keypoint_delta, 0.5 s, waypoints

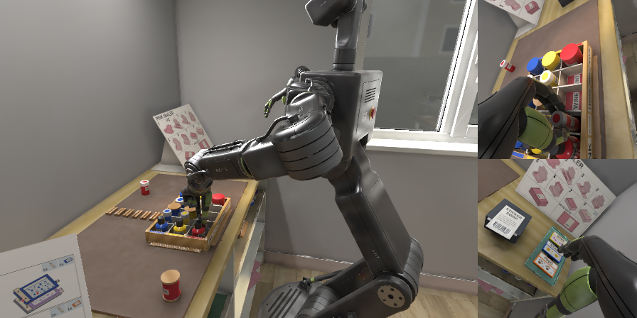R 195 251 1369, 1 100 0, -97 1 23, 96, tips 15 -12 123, 21 106 124, 4 106 125, -13 107 122, -28 104 102. L -104 431 719, 0 100 -1, 30 -1 -95, 24, tips 14 -27 124, 24 -66 125, 6 -67 125, -10 -43 56, -22 -42 51. Base. Camera 1301, 0 33 94, 100 0 0

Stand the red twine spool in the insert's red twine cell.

R500500500 L499483499503500490496501512t501508500i500492500m500493500r500502508l501502506 B500500500
